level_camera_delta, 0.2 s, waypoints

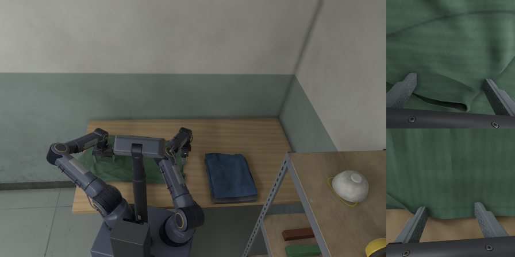R 59 1583 1350, 0 100 0, -14 0 99, 70. L -430 1580 1296, 0 100 0, -99 0 -13, 100. Base. Camera 1603, 6 70 72, 100 -8 0

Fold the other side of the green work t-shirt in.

R506493508501494499500 L499491514503500500500
